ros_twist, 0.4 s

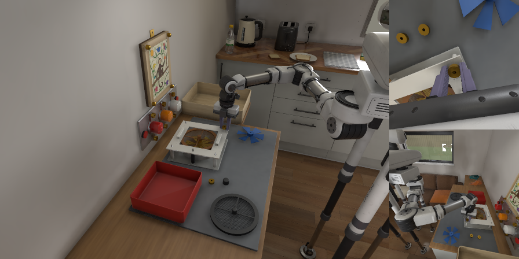R 708 -106 101, 1 -1 -100, -99 12 -1, 22. Base. Camera 487 916 798, 29 -77 -57, -94 -34 0

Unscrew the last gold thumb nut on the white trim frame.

twist: {linear: {x: 0.000, y: 0.000, z: 0.000}, angular: {x: -0.01, y: 0.02, z: 2.11}}
gripper: {position: 0.000}
cmd_vel: {linear: {x: 0.000, y: 0.000}, angular: {z: 0.000}}
